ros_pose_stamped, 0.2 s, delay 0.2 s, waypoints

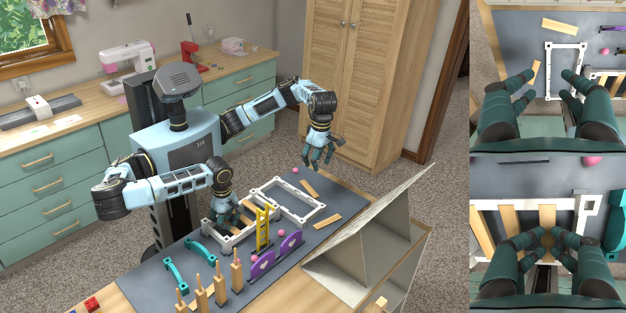R 384 -64 68, 1 8 -100, -2 -100 -8, 6, tips 19 -11 129, 19 11 129, -19 12 129, -19 -10 129. L 485 257 201, 0 0 -100, 0 -100 0, 39, tips 19 28 131, 19 -27 131, -19 -27 131, -19 27 131. Base. Camera 1069 -591 923, -63 53 -57, 66 75 -4
right_pose: {position: {x: 0.3838, y: -0.0638, z: 0.0679}, orientation: {x: -0.999, y: 0.009, z: -0.003, w: 0.038}}
right_gripper: {position: 0.0064}
right_thumb: {thumb_x: 0.0186, thumb_y: -0.0112, thumb_z: 0.1294}
right_index: {index_x: 0.0186, index_y: 0.0114, index_z: 0.1293}
right_middle: {middle_x: -0.0186, middle_y: 0.0117, middle_z: 0.1295}
right_ring: {ring_x: -0.0186, ring_y: -0.0104, ring_z: 0.1295}
left_pose: {position: {x: 0.4849, y: 0.2568, z: 0.2011}, orientation: {x: -1.000, y: 0.002, z: -0.001, w: 0.001}}
left_gripper: {position: 0.0388}
left_thumb: {thumb_x: 0.0186, thumb_y: 0.0276, thumb_z: 0.1315}
left_index: {index_x: 0.0186, index_y: -0.0275, index_z: 0.1312}
left_middle: {middle_x: -0.0186, middle_y: -0.0273, middle_z: 0.1309}
left_ring: {ring_x: -0.0186, ring_y: 0.0271, ring_z: 0.1314}
base: {forward: 0.0000, left: 0.0000, turn_left: 0.000}

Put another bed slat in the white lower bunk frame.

right_pose: {position: {x: 0.3839, y: -0.0619, z: 0.0651}, orientation: {x: -1.000, y: 0.008, z: -0.004, w: 0.017}}
right_gripper: {position: 0.0000}
right_thumb: {thumb_x: 0.0186, thumb_y: -0.0001, thumb_z: 0.1245}
right_index: {index_x: 0.0186, index_y: -0.0070, index_z: 0.1200}
right_middle: {middle_x: -0.0186, middle_y: -0.0072, middle_z: 0.1200}
right_ring: {ring_x: -0.0186, ring_y: 0.0091, ring_z: 0.1191}
left_pose: {position: {x: 0.4849, y: 0.2567, z: 0.2012}, orientation: {x: -1.000, y: 0.002, z: -0.004, w: 0.001}}
left_thumb: {thumb_x: 0.0185, thumb_y: 0.0274, thumb_z: 0.1308}
left_index: {index_x: 0.0186, index_y: -0.0283, index_z: 0.1314}
left_middle: {middle_x: -0.0186, middle_y: -0.0281, middle_z: 0.1312}
left_ring: {ring_x: -0.0186, ring_y: 0.0270, ring_z: 0.1315}
base: {forward: 0.0006, left: 0.0000, turn_left: 0.000}
